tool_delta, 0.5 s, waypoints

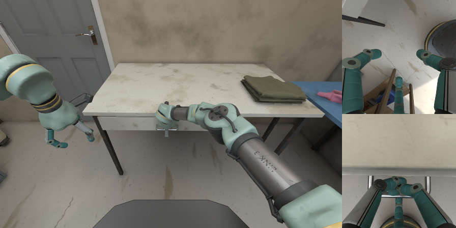R -22 598 604, 0 84 55, 87 27 -41, 42, tips 0 9 138, -21 -3 126, -49 28 147. L -316 377 331, 0 99 17, 97 4 -25, 79, tips 0 48 147, 41 -24 147, -41 -24 147. Base. Head 0 40. Camera 1296, 0 65 76, 100 0 0

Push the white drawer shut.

R506497449500499500512t500512489i498490493m500500500 L500500500500500500501t500500500i500500500m500500500 B500500500 E501500
